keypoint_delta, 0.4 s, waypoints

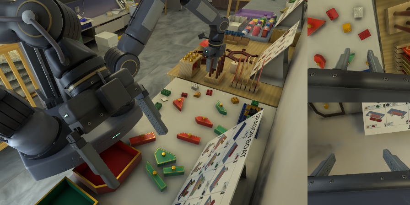R -33 256 196, 51 77 -38, 60 0 80, 110. L 281 517 915, 0 100 0, 82 0 57, 39. Base. Camera 692, -2 63 78, 100 3 0

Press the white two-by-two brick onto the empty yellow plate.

R500500500 L441588573495501506505501494 B500500500
